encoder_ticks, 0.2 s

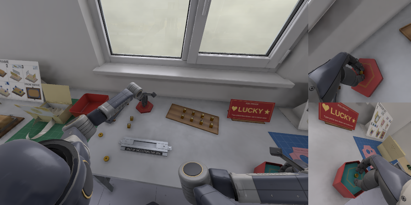R joints -39 54 84 118 -36 -79 -38, 439 -364 93, 2 -3 -100, 85 -53 4, 21, tips 15 29 124, 24 64 126, 7 65 126, -10 40 62, -22 40 56. L joints 47 62 -73 65 40 -60 30, 649 344 29, 0 0 -100, -97 -22 0, 6, tips 15 -35 124, 24 -56 126, 6 -55 126, -10 -42 57, -22 -41 53. Torso joints 498. Base. Camera 111 34 606, 68 30 -67, 40 -92 0
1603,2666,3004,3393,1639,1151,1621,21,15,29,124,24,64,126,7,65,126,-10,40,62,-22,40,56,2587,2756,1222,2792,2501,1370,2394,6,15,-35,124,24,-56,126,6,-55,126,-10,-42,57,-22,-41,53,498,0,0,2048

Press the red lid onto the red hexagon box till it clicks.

1603,2666,3004,3392,1639,1150,1621,21,14,29,124,24,65,126,7,65,126,-10,40,65,-22,40,58,2587,2756,1223,2792,2501,1370,2394,0,15,-42,122,23,-52,124,6,-52,124,-10,-41,57,-21,-40,53,498,0,0,2048
